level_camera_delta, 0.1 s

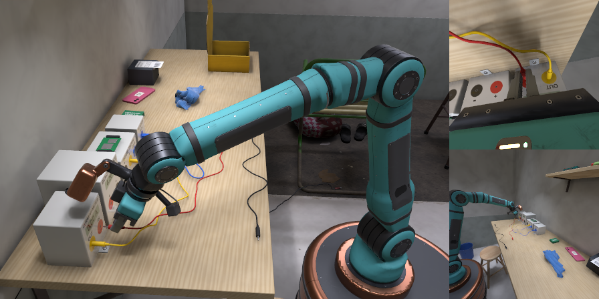R -238 620 622, -51 86 3, -5 1 -100, 9. Camera 675, 1 55 83, 100 -1 0

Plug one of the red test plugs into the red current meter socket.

R493501499500500500491
